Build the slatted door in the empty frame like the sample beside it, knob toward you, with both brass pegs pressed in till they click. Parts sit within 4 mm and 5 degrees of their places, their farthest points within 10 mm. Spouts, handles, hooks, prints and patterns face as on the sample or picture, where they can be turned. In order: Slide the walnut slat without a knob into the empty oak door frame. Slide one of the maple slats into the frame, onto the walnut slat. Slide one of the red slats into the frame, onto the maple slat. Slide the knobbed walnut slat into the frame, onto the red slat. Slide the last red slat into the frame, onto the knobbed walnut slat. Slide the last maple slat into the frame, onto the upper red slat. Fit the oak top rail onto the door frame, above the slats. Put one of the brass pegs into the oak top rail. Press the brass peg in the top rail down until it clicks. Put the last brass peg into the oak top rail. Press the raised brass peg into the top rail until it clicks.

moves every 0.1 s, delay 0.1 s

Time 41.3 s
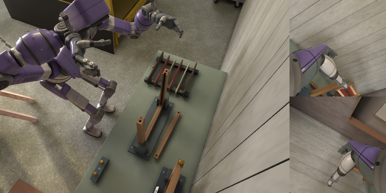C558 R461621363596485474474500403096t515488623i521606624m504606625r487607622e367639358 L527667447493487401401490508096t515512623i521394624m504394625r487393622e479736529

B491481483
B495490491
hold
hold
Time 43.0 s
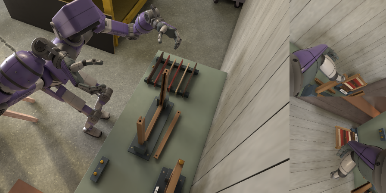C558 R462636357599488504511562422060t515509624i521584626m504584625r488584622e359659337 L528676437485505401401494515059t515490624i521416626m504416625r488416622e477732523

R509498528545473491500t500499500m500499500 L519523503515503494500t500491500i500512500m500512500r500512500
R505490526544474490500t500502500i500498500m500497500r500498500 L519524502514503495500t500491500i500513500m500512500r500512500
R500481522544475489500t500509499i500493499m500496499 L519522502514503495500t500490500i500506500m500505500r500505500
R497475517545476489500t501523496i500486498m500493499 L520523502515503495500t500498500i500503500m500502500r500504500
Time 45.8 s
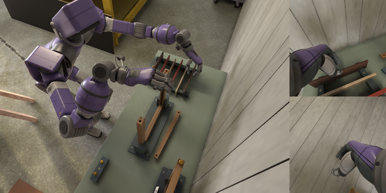C558 R516650354576563484558423473043t515518624i521576626m504576625r488577622e426694336 L568741442489593464410505542018t515470624i521437625m504437625r488436622e490717507

R503511502
R501504500
hold
hold
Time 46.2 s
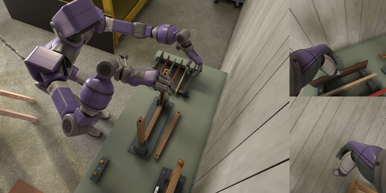C558 R518656356570570486564430469043t515518624i521576626m504576625r488577622e428694337 L568741442489593464409505542018t515470624i521437625m504437625r488436622e490716507

R502506499501500502500 L499506500
R504515499502501505500 L499513501
R507528499503501509500 L500519501
R510539499504502512500 L500520501
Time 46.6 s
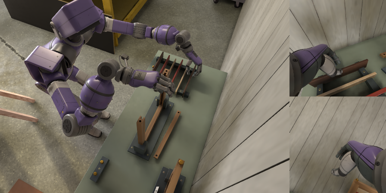C558 R518659355567572486566432468043t515518624i521576626m504576625r488577622e428695337 L568744442489593464410505542018t515470624i521437625m504437625r488436622e490718507

R512549499506502514500 L500519500
R514553498506502515500 L500515500
R514554498506502516500 L500509499
R514554498506503516500e507509506
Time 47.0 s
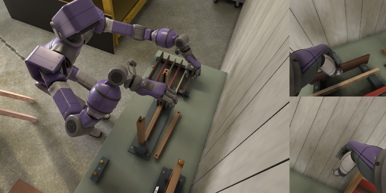C558 R522677355553585491577448462043t515518624i521576626m504576625r488577622e430699339 L568751442488593464409505542018t515470624i521437625m504437625r488436622e489721507

R513554499506503515500 L500500500
R512553499506502514500
R510556499505502513500
R508555498504502510500
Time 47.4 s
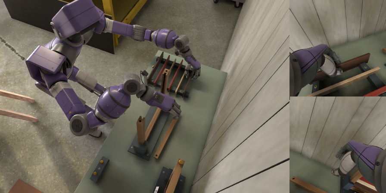C558 R527700355532595497584470456043t515518624i521576626m504576625r488577622e433704342 L568752442489593464409505542018t515470624i521437625m504437625r488436622e489721507

R506557499503501507500
R505556499502501505500e494521503
R503555500e491521502
R501557500500500501500e488523502
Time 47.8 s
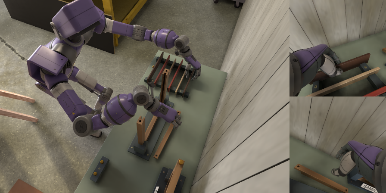C558 R529723354521598501586482453043t515518624i521576626m504576625r488577622e432712344 L568752442489593464409505542018t515470624i521437625m504437625r488436622e489721507

R500553500e488523503
R499548499e490520503
R500536500
R500523500
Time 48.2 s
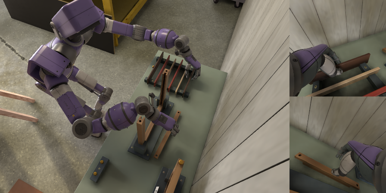C558 R529745354520598501587483453043t515518624i521576626m504576625r488577622e428721345 L568752442489593464409505542018t515470624i521437625m504437625r488436622e489721507

R500511500
hold
R500500500
hold
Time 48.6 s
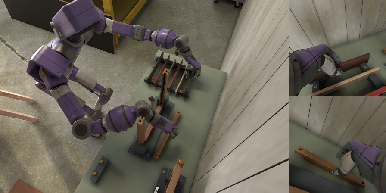C558 R529751354520598501586482453043t515518624i521576626m504576625r488577622e426724346 L568752442489593464409505542018t515470624i521437625m504437625r488436622e489721507

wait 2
R500506500
R500512499
R500517499
R500518499
R500518500
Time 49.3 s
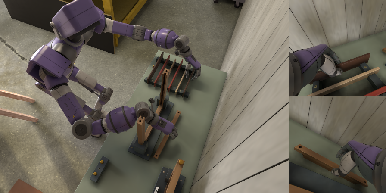C558 R529755354520598501586482453043t515518624i521576626m504576625r488577622e426726346 L568752442489593464409505542018t515470624i521437625m504437625r488436622e489721507

R499515500
R500508501
hold
hold
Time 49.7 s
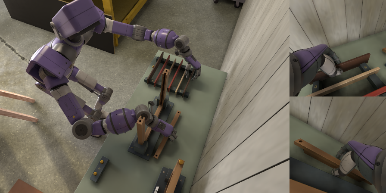C558 R529761354520598501586482453043t515518624i521576626m504576625r488577622e425728347 L568752442489593464409505542018t515470624i521437625m504437625r488436622e489721507

hold
Rt502515500i501493501m500493501r500491500
hold
Rt501511500i500492500m500492500r500491500
Rt500505500i499490499m500492499r500494500
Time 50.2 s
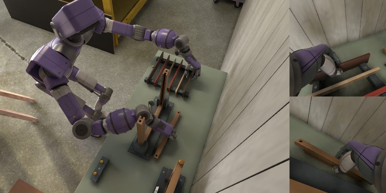C558 R529761354520598501586482453027t517528625i522571627m504570626r488570622e425728347 L568752442489593464409505542018t515470624i521437625m504437625r488436622e489721507

Rt500502500
Rt500503500i499492499m500494500r500495499
Rt499505499i500490498m500493499r500496499
Rt499508498m500492498r500499499
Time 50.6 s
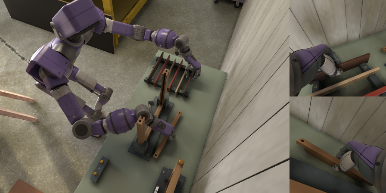C558 R529761354521598501586482453019t517530625i521564626m504564626r487564622e425728347 L568752442489593464409505542018t515470624i521437625m504437625r488436622e489721507

Rt499511497m500492498
Rt499512496m500494497r500502500
Rt499514496m501495497
hold
